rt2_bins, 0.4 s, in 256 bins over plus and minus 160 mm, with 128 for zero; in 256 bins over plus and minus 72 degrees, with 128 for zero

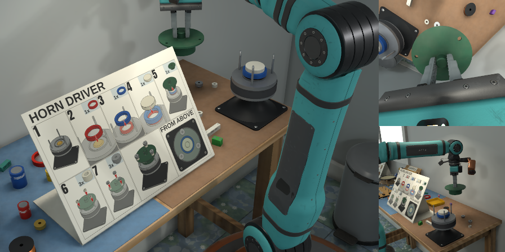R 531 -49 228, -1 -1 -100, 56 83 -1, 23. Base. Camera -501 712 818, 65 -50 -58, -61 -79 0

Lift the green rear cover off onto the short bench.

0 170 166 44 128 128 109 227 128 128 128
